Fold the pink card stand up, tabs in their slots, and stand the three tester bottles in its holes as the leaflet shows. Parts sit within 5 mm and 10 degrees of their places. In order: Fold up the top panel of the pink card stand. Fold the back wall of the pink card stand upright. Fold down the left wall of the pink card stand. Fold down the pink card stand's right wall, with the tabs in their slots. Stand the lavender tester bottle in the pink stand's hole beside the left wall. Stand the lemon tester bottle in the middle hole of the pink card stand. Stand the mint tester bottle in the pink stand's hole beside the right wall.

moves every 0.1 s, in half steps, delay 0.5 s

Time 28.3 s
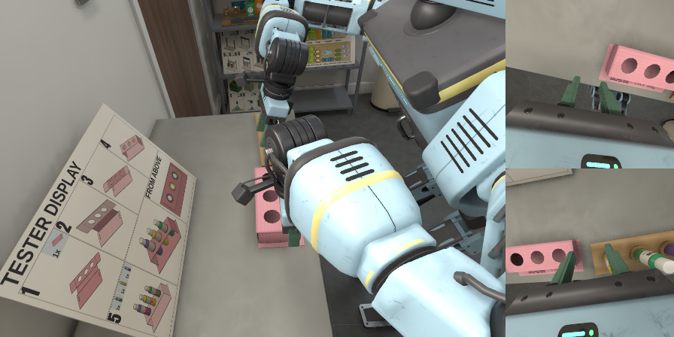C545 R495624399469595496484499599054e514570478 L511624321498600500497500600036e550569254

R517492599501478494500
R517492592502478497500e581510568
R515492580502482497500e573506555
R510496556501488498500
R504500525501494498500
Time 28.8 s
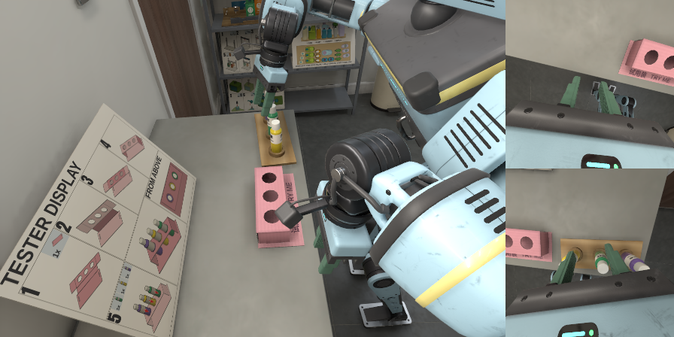C545 R496620424473596490465499594054e529570504 L520619307486599500496499600036e572575244

R500500504
hold
R500500500
hold
hold
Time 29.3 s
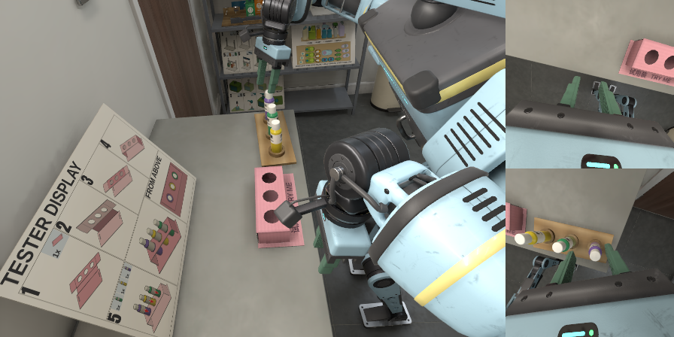C545 R500618447477596486449500586054e548574521 L520619307486599500496500600036e572574244

hold
R503520504 Le496508503
R504544505
R506560506
R503562504
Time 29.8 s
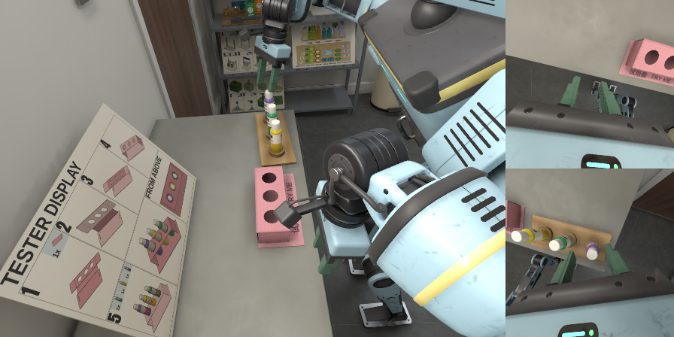C545 R500618447478597487448500586054e549574522 L520619307486599500496500600036e572574244

R502560501
R502550501
R502526501
R500508500
hold
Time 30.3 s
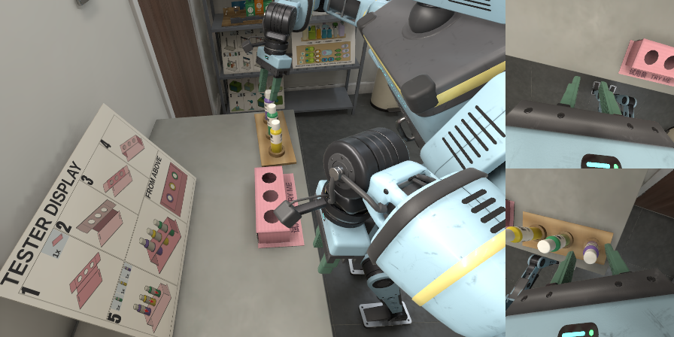C545 R501627448478597487448500586054e550578523 L520619307486599500496500600036e571575244

R500500500500500500470
hold
R500500500
hold
hold
hold
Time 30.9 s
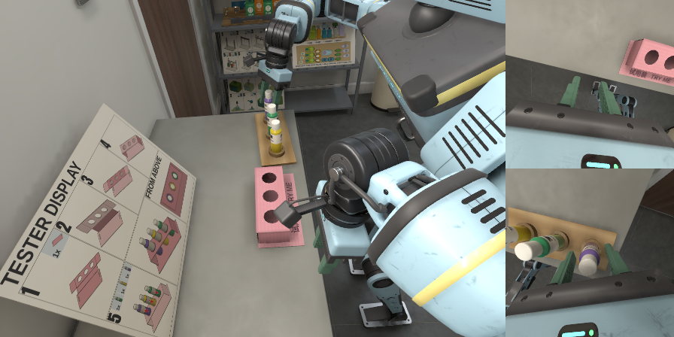C545 R501636448478597487448500586054e550582523 L520619307486599500496500600036e571575244

R500500500500500500492
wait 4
R500478500
R498458499
R494448490
R488450477e473472483
R474462453e448472466
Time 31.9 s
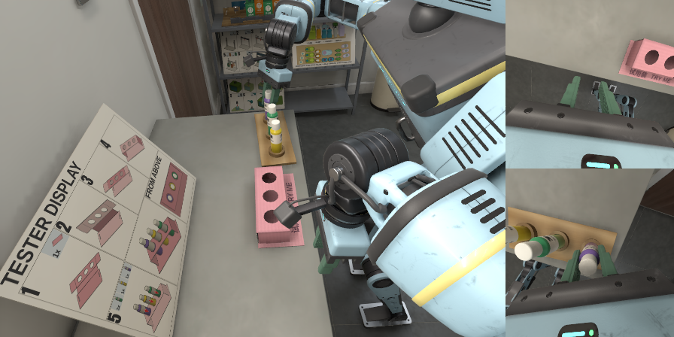C545 R501636448478597487448500586031e550582523 L520619307486599500496500600036e571575244

R460478429500502500500e425480446
R452490413e415486431
R448494409501502503500e419486424
R450496410501502503500e427490418
R450496410499502502500e434492417
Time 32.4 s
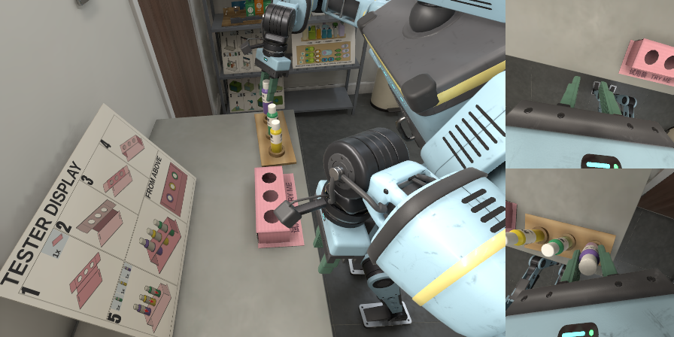C545 R499625445478597487448500586031e547578521 L520619307486599500496500600036e571575244

R450496410499502502500e442492415
R450496410500502500500e447494411
R453494409500502500500e454494410
R462494409499502502500e463494410
R489494409499502502500e471492417
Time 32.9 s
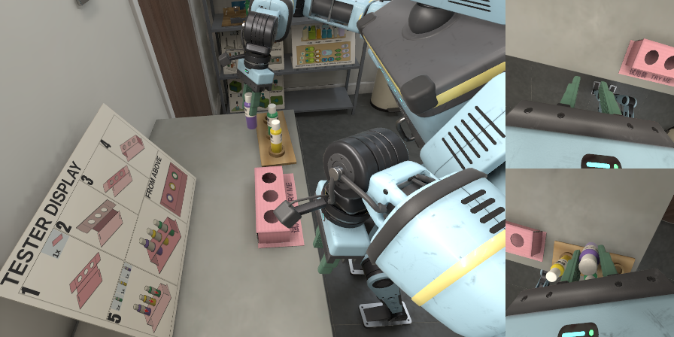C545 R486622421478597488450500587031e527574502 L520619307486599499496500600036e571575244

R517496409499502502500e478492421
R536496408499502502500e483492424
R543496407499502502500e487492421
R546494406500502500500e492490417
R547494405500502500500e496488413
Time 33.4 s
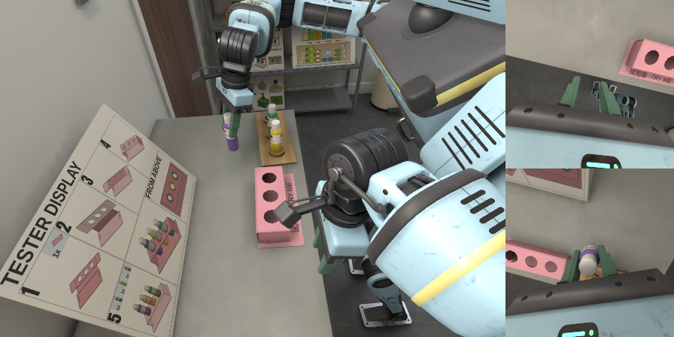C545 R475621396478597488452500588031e513572478 L520619307486599500496500600036e571575244

R548494407e501490413
R548496407500502500500e506492412
R545498408
R541502415499502502500
R530512439
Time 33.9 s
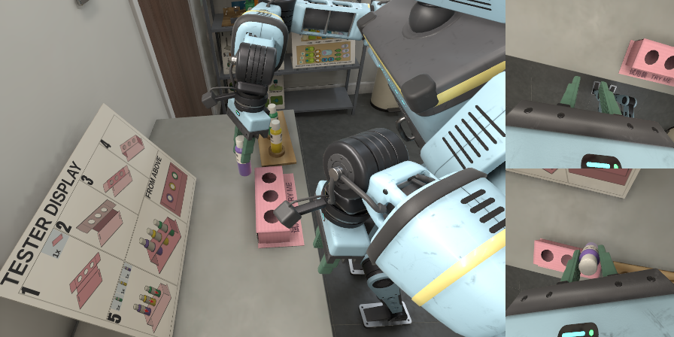C545 R486620371477597489454500589031e509569456 L520619307486599500496500600036e571575244

R518524464
R509520484498500499500
hold
hold
hold
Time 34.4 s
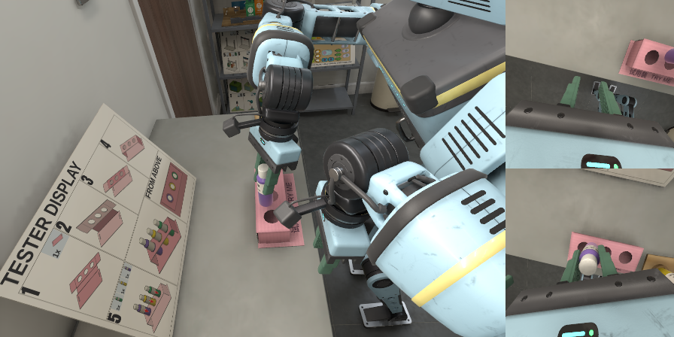C545 R498620347477597489455499589031e511568432 L520619307486599500496500600036e571576244

hold
R501508498
R503518499
R503528499
R501534498
R501544498e498518499
R500548500e498518499
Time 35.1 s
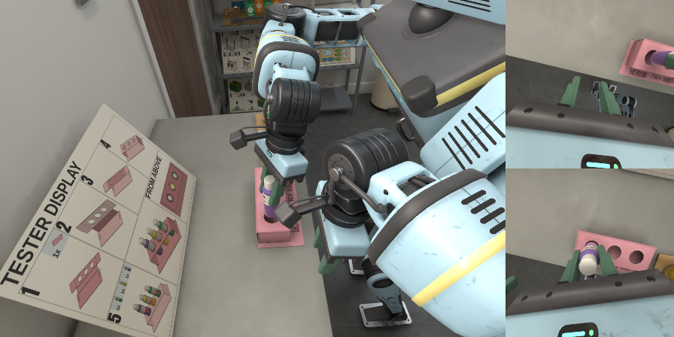C545 R500623344477597489455500590031e512570427 L520619307486599500496500600036e571576244

R502540501
R501526503500498500515
R499510502500498500514
R500504500500500500500
hold
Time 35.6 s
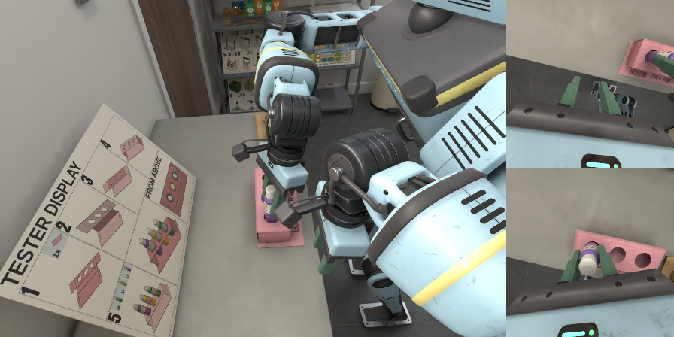C545 R500631344477597489456500590031e512574427 L520619307486599500496500600036e571575244

hold
hold
R500470500
R499438502500500500509
R500424509
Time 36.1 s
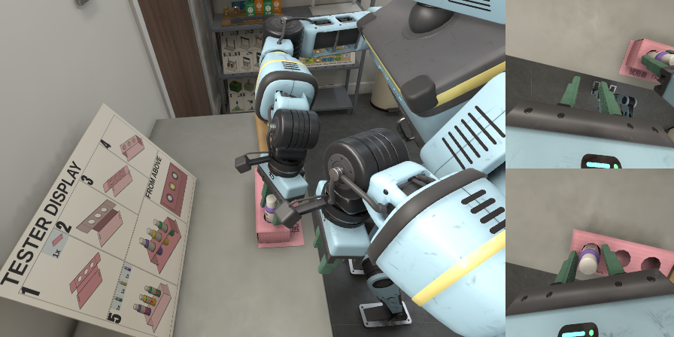C545 R500637344477597488455500589045e511577427 L520619307486599500496500600036e571575244

R502428524e501458523
R505450553500498500500e494466552
R508476580e489480581
R508492596501498498500
R508496601501496498500
R509498602501496498500
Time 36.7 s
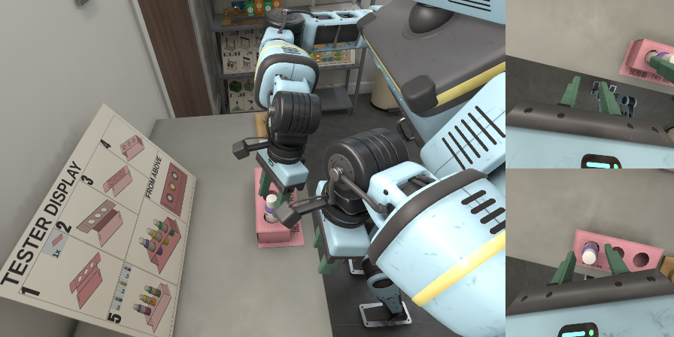C545 R500627345477597488455500589054e512572428 L520619307486599500496500600036e571575244

R509498602501496498500
R509498602e515498600
R509498602501496498500e523496602
R509498602
R509498599500498500500
